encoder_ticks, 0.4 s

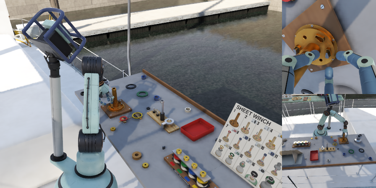R joints -46 12 104 -28 54 -38, 371 288 67, 23 -12 -97, -14 98 -15, 37, tips 0 -30 147, 21 13 147, -21 12 146. Torso joints 140. Base. Camera -632 -838 941, 67 56 -49, 61 -79 -5
1526,2184,3233,1730,2666,1619,37,0,-30,147,21,13,147,-21,12,146,140,0,0,2048

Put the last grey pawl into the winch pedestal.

1532,2091,3336,1738,2656,1620,38,0,-27,147,23,14,147,-23,13,146,140,0,0,2048
